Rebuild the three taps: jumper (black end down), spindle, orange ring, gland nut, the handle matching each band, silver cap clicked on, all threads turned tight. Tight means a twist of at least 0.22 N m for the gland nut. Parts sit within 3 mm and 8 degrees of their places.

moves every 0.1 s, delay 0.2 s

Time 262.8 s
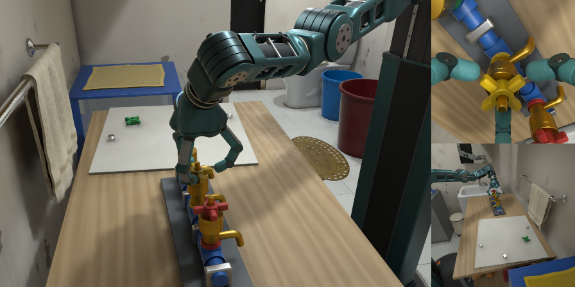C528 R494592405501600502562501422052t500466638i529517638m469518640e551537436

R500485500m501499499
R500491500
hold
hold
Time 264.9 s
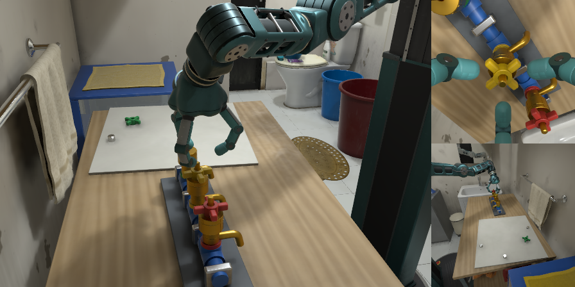C528 R494583405501600502562501422057t500464642i532518642m468519643e551527436

R480504549500497502500
R478509552500497502500
R477511553500497503500
R477511553501497503500
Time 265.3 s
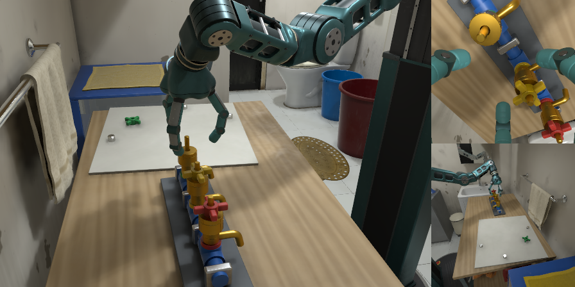C528 R487582421499600502565503424076t500454652i540523652m460523653e549540445

R477511553501497503500
R477511552501496502500
R477512552500496502500
R477511552500497503500
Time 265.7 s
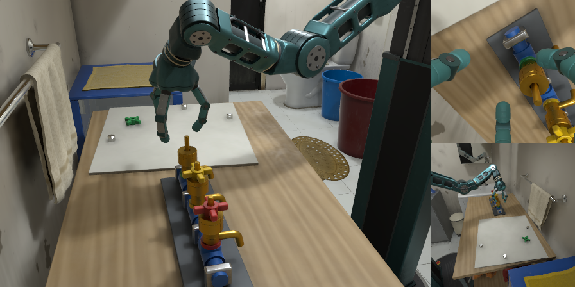C528 R476588445495600503569506428076t500454652i540523652m460523653e546553461

R477511553500497503500
R478511552501497503500
R478511552501497503500
R477511552501497503500
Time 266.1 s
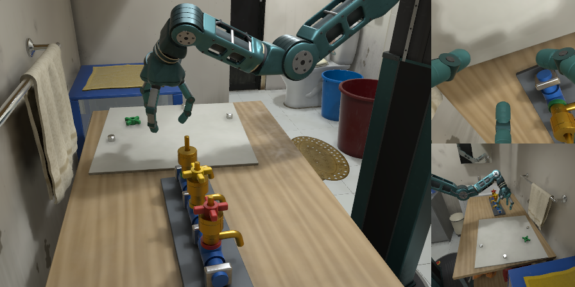C528 R468592464492600502571508430076t500454652i540523652m460523653e544557470

R477511553500497503500
R477511552500497503500
R477511553500497503500
R477511552501497503500
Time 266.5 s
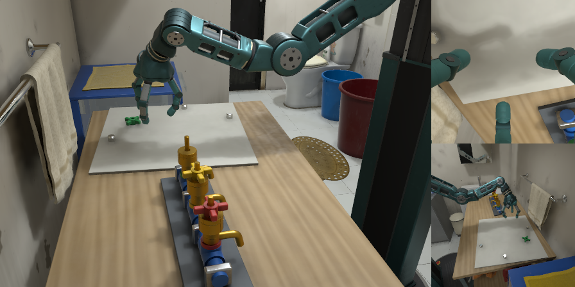C528 R459596486488599502574510434076t500454652i540523652m460523653e542558482

R478515551501497503500
R480518546501497503500
R486521534
R491520520500499502500
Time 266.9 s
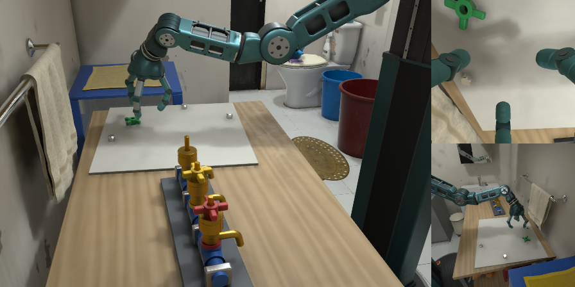C528 R448603509484599503577514438076t500454652i540523652m460523653e537552496

R496513508
hold
hold
hold
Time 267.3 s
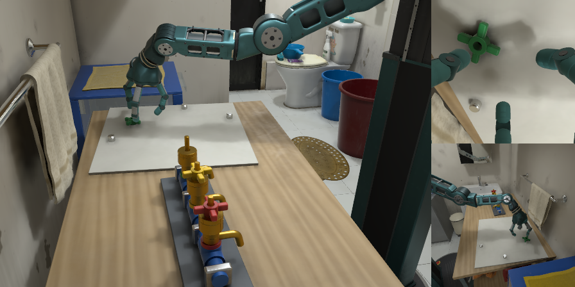C528 R446609515483598502577515438076t500454652i540523652m460523653e535550499

hold
hold
R501510499
R501520499
R501523500
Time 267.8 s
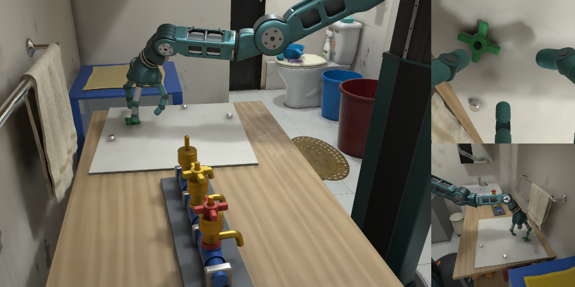C528 R446609514483598502577515438076t500454652i540523652m460523653e535550499

R501516500
R507509502
R516504502
R523503503500500499500
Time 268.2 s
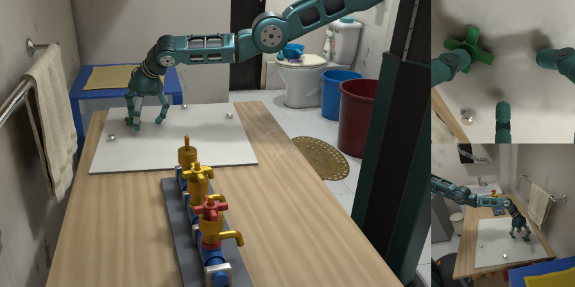C528 R446616514483598502577515438076t500454652i540523652m460523653e535548499

R525503503
R525503503t500502501
R525503503
R526503503t500503501
